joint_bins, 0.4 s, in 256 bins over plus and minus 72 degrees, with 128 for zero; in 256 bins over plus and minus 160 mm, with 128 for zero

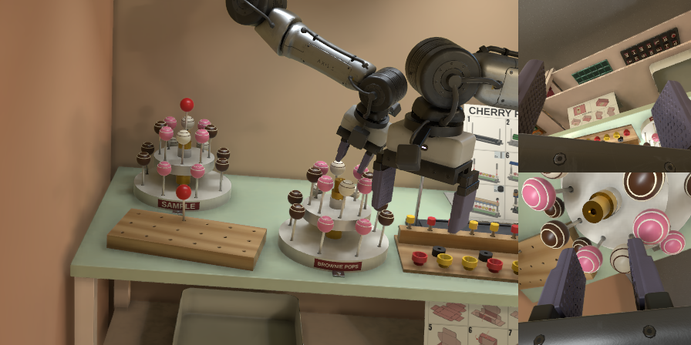R joints 18 51 -101 126 19 -92 82, 76 -260 220, -13 -33 -94, -22 93 -30, 40. L joints 49 18 -58 80 49 -96 48, 561 100 365, 0 0 -100, 0 -100 0, 94. Torso joints 745. Base. Camera 1417 456 724, -77 -54 -34, -60 80 8

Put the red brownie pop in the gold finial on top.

143 150 125 122 142 161 82 108 128 128 128 128 128 128 128 255 129 128 128 128
